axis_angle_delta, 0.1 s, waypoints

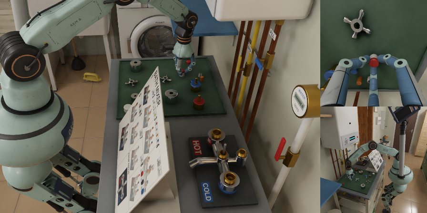R 516 321 37, -1 0 -100, 48 88 -1, 20, tips 0 -18 147, 17 9 147, -15 9 147. Base. Camera 349 -807 827, 4 75 -66, 100 -6 0

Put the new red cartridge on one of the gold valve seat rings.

position: 0.0 -0.6 1.8; rotation: 0.72 -0.63 0.29 0.6; gripper: 0.4; thumb: 0.0 0.8 -0.3; index: -0.8 -0.4 -0.4; middle: 0.9 -0.5 -0.5
base: -0.1 0.0 0.0
